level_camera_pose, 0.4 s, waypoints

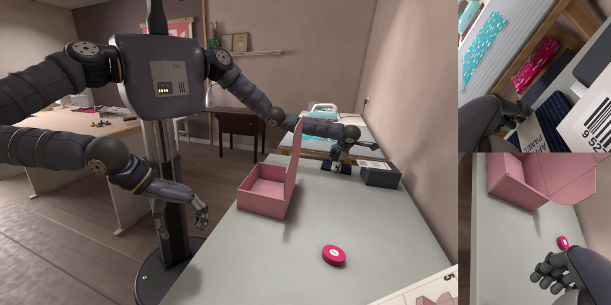R -112 334 378, 14 97 -19, 88 -3 46, 60, tips 14 9 124, 21 84 125, 4 84 125, -13 84 121, -28 87 109. L 516 443 916, -18 98 10, -49 0 -87, 96, tips 15 14 122, 21 -105 124, 4 -103 125, -12 -104 121, -27 -101 104. Base. Camera 1316, 0 37 93, 100 1 0
R472583345514597481588497546060t500500500i500500500m500500500r500500500l500500500 L629611479482598510451500413096t500500500i500500500m500500500r500500500l500500500 B500500500

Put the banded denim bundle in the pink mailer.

Ri500501501l500499501 L629611479481598510451500413093t500489503i500503501m500502500r500504500l499503501
